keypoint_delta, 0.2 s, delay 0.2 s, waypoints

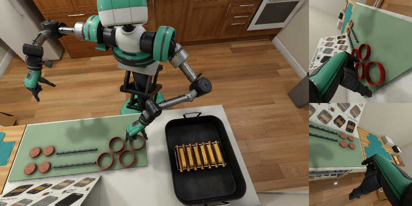R -608 645 459, 0 100 0, -47 0 -88, 65, tips 15 -7 125, 15 101 125, 6 44 74, -10 40 66, -21 39 60. L -117 769 236, 3 90 -44, 99 1 10, 64, tips 15 8 124, 15 -99 126, 6 -43 74, -10 -40 66, -22 -39 59. Base. Camera 846, -2 86 51, 100 2 0

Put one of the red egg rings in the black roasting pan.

R501500500502499505498499497t500500500i500500500m500500499r500500498l500500500 L498512501495499499504499500t500500500i500498499m500500500r500500500l500500500 B500500500
